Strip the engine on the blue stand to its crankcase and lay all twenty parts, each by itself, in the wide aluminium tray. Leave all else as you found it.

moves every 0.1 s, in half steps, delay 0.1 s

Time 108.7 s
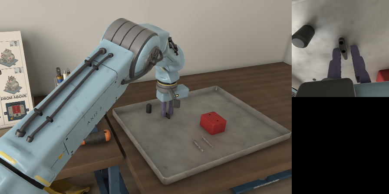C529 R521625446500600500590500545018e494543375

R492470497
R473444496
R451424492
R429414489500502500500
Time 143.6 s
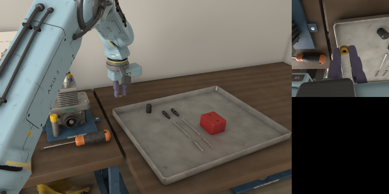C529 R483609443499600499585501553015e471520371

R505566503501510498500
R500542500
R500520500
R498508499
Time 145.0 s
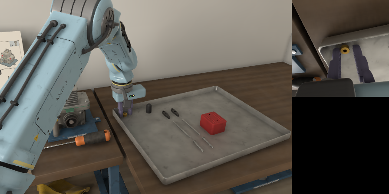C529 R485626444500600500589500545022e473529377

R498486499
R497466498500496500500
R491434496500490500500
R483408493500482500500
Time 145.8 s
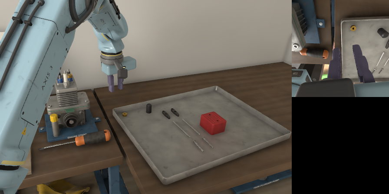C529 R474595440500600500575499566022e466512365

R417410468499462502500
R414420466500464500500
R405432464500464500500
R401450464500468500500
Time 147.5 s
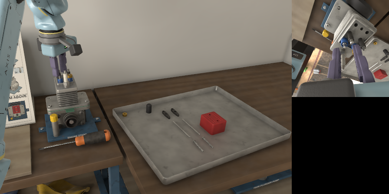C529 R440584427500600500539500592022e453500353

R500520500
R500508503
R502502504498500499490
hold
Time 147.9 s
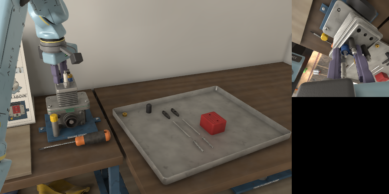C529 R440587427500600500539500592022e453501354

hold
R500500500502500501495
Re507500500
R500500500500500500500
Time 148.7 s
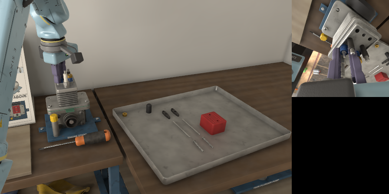C529 R440587427500600500539500592014e454501355

R500462500
R502452501
R509448501500504500500
R520452502500508500500
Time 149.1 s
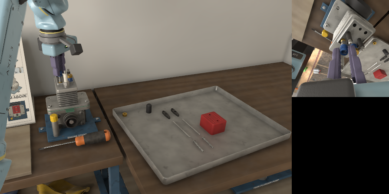C529 R440579427500600500539500592014e453499351

R544468507500512500500
R568488514500516500500
R590516518500524500500
R599538519500530500500
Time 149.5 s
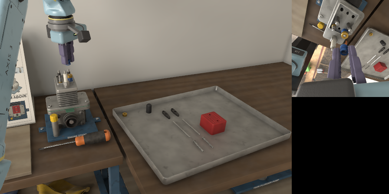C529 R449573429500600500547500588014e456499351

R598556518500532500500
R593566517500534500500
R584574516501534498500
R578582514501534498500
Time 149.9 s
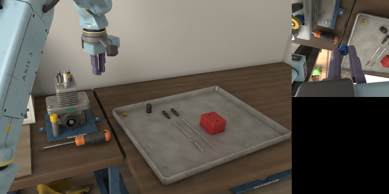C529 R472586433500600500569500573014e466506358

R568590511500532500500
R556596511500530500500
R546602508501528498500
R531602505501524498500e526550536
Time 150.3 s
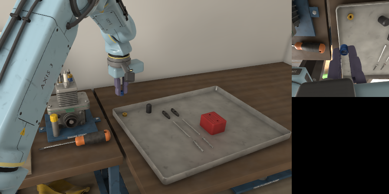C529 R485603436500600500582500557014e471513365

R516586502500516500500e521542529
R506566502500508500500e513532524
R499538502
R497520500
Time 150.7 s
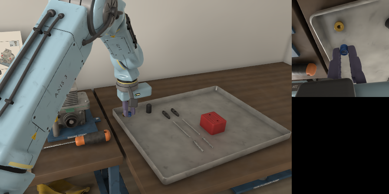C529 R489622436500600500589500546014e475522372

R500508500
hold
hold
hold
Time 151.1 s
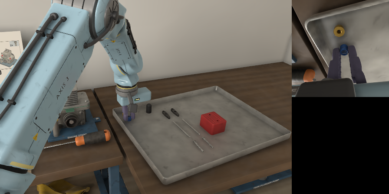C529 R489625436500600500589500546014e475524373

R500498500500502500510
R500498500500502500507
R500500500500500500500
hold
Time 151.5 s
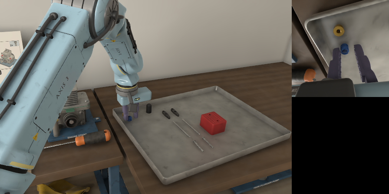C529 R489624436500600500589500545021e475524373

hold
hold
R498488499
R494474498
R490448497
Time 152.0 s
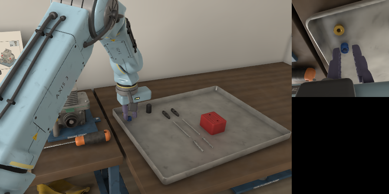C529 R489622436500600500589500545021e475522372

R481428499500502500500
R465412497500504500500
R446408493500504500500
R433412491500504500500
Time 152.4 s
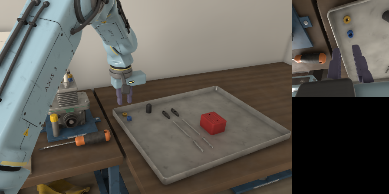C529 R483607436500600500590500543021e471516367

R425418491500504500500
R417424490499504502500
R412432489499506502500
R409436489
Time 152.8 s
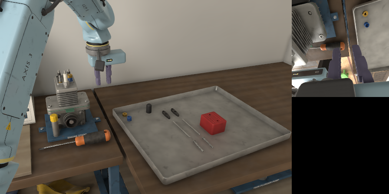C529 R467589433500600500591500540021e461506360

R412444489500504500500
R419456489
R434472492500502500500
R458490497
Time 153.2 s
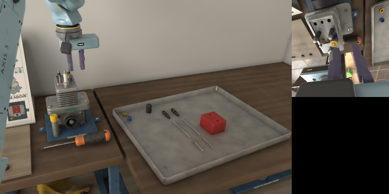C529 R448578431500600500592499538021e452500354

R482504497
hold
hold
hold
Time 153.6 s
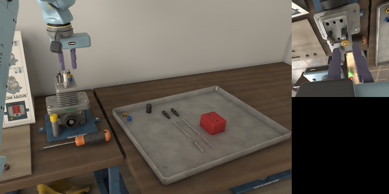C529 R444578431500600500593500538021e449500353

R502514501499502502500
R502526501
R502530501
R500524500
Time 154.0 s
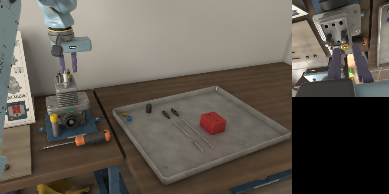C529 R445582431500600500593500537021e449500355

R502514501
R504504501498500499479
hold
hold
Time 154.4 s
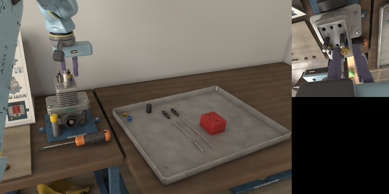C529 R445584431500600499593500537018e450501356

hold
hold
hold
hold
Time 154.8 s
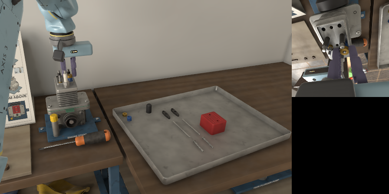C529 R445584431500600499593500537015e450501356

hold
R500488500
R500476500
R504468501
R513476506500498500500
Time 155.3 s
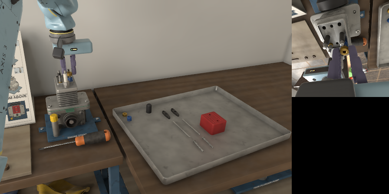C529 R445582431500600499593500537015e450501355

R537498514
R563522522500498500500
R586544531500496500500
R598556535
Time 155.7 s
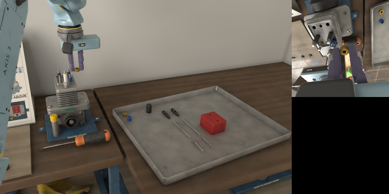C529 R453581434500600499592500538015e453502357

R599566536502496501500
R598572535502494501500
R593578532500494500500e560560543
R588582531501496498500
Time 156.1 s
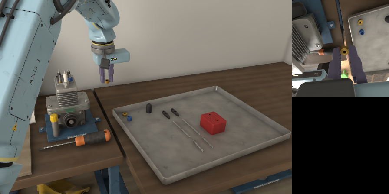C529 R474595441499600499591501541015e463513367

R580590530501496498500
R567594526
R541588515500498500500
R520574507
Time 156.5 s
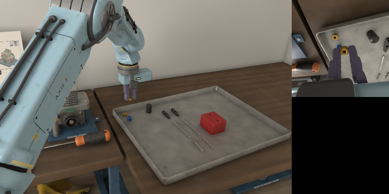C529 R491614448500600499590501544015e475528376

R505548503
R500526500
hold
hold
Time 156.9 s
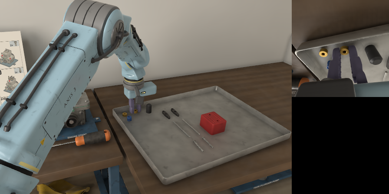C529 R494626449500600500590501545015e477534379

hold
hold
R500500500500498500510
R500500500500498500507
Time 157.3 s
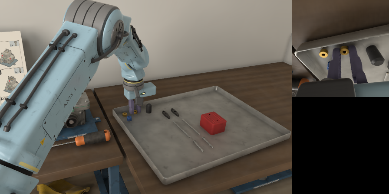C529 R494626448500600500589501545015e477534379

hold
hold
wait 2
R498488499
R494474498
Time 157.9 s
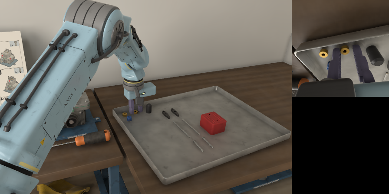C529 R494626448500600500589501545022e477534379

R480452493500502500500
R465434487
R445420481500504500500
R430418475500504500500
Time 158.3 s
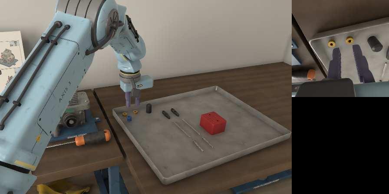C529 R488614446500600500590500544022e472524374

R419418472500504500500
R418422471500504500500
R416426470500504500500
R414428469500504500500
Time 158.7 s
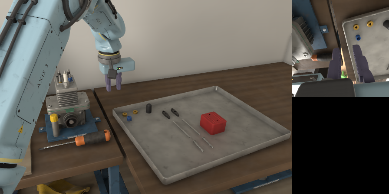C529 R473599441500600500591500542022e464513367

R413430467500504500500
R414434469500504500500
R422446472
R435460478499502502500
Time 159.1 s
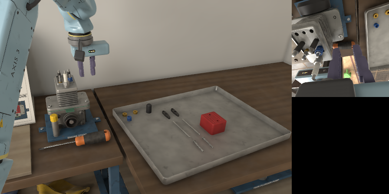C529 R455583434500600501592499539022e454503357

R460484487
R482502494
R494506498
hold
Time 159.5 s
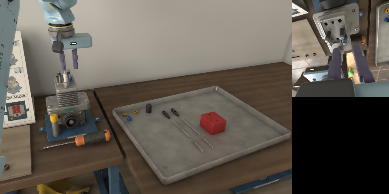C529 R445579431500600500593500538022e449500354

hold
hold
R500510500
R500520500
R502530501
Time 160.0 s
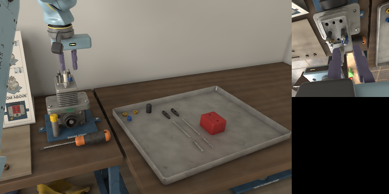C529 R445580431500600500593500538022e449500354

R502534501
R500530500
R500520500
R502508501
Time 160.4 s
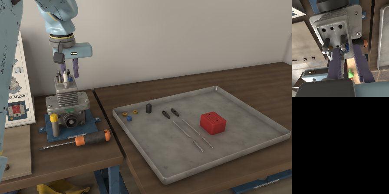C529 R445587431500600500593500538022e450502356

R503502502500502500490
hold
hold
R502500501
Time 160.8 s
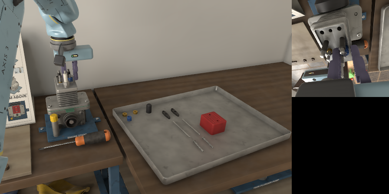C529 R445587431500600500593500537015e450502357

R502500501500500500495
hold
hold
hold
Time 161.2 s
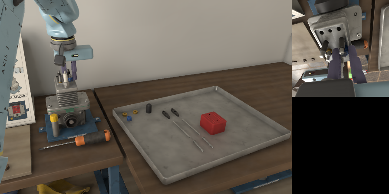C529 R445587431500600500593500537014e450502357

R500490500
R500476500
R501460498
R501452498
R510466503
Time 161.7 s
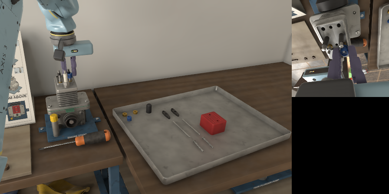C529 R446581431500600500593500537014e449500354

R527488507498498499500
R558514512
R583534515500498500500
R598548518502496501500e553528525
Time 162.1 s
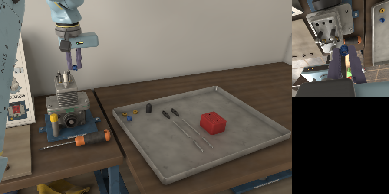C529 R452579432500600499593500538014e452501355

R601556520e558534529
R601564520501496498500
R598568518501494498500
R593574517500494500500
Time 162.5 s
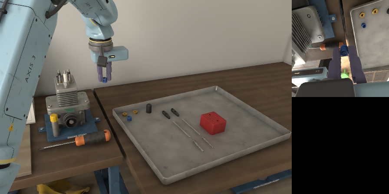C529 R473591436500600500591500540014e463508362

R589580517500496500500
R577588516501496498500
R567592513501496498500
R541582507
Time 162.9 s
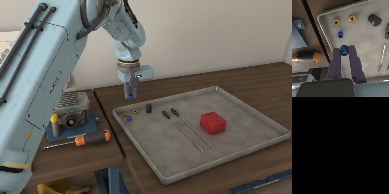C529 R492609440500600500590500544014e474520370

R518568503
R504546501
R500524500
R498508499
